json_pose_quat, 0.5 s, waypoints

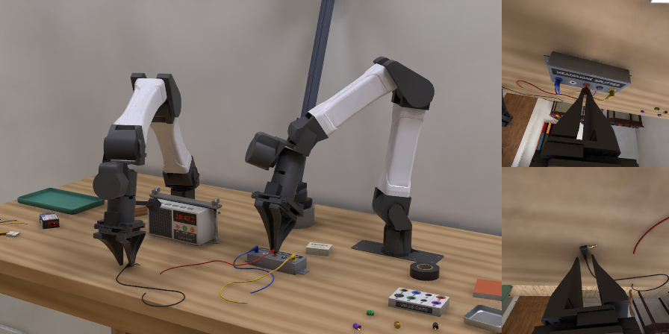R 463 -141 817, 19 4 -98, -28 96 -2, 22. L 287 120 846, 57 2 -82, -5 100 0, 7. Camera 1723 988 1438, -81 -53 -24, -54 84 0
{"right": {"position": [0.463, -0.141, 0.817], "rotation": [0.095, -0.139, 0.986, 0.005], "gripper": 0.022}, "left": {"position": [0.287, 0.120, 0.846], "rotation": [0.298, -0.022, 0.954, 0.005], "gripper": 0.007}}

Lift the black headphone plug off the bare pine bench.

{"right": {"position": [0.463, -0.141, 0.814], "rotation": [0.092, -0.137, 0.986, 0.004], "gripper": 0.000}, "left": {"position": [0.288, 0.120, 0.841], "rotation": [0.296, -0.024, 0.955, 0.008], "gripper": 0.000}}
